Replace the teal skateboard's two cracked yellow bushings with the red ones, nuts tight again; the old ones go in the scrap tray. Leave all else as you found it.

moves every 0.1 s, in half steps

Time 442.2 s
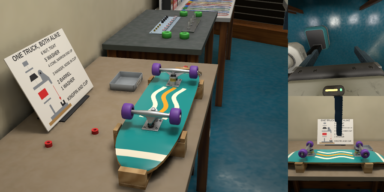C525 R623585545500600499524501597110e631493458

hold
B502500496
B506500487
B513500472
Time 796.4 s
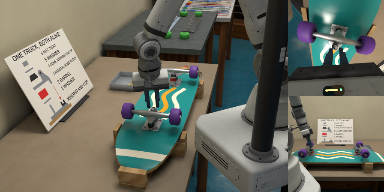C525 R506634514508597525401510490018e553499492

R493500498493402476500
R494502497493406476500
R499510499495436483500
R503516500499472493492
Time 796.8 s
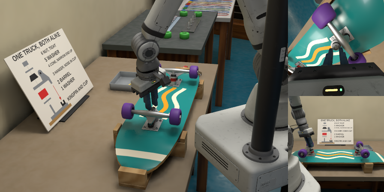C525 R505634514508596525425522438018e551500492

R504512501499494499500
hold
hold
R503502500501506501500
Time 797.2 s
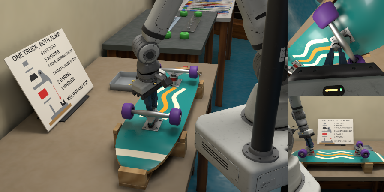C525 R506636514507597525429523433013e550500492

R504502501503542511496
R506502503505584523504
R507502502507610527500
R507502502508616528500
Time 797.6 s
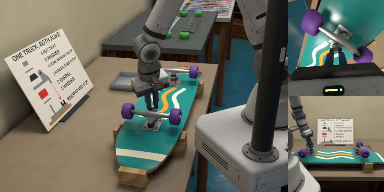C525 R506636515507597525405514474013e551500492

R506502500508618528500
R507502499508618531500
R506504497508618531500
R504504496507618530500
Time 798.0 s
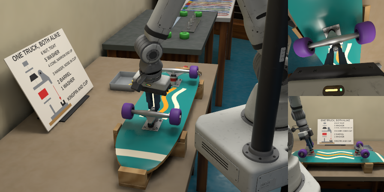C525 R508636514507596525415493551013e552500492

R503504494507618530500
R501504496507612530500
R500504497505576520500
R499502499501536510510
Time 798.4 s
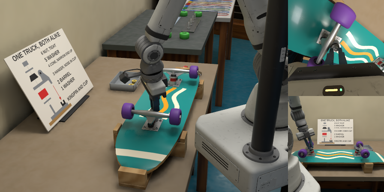C525 R508636513508596525471478593013e552500492

R499502501500510503505
hold
hold
R500500497500496500500
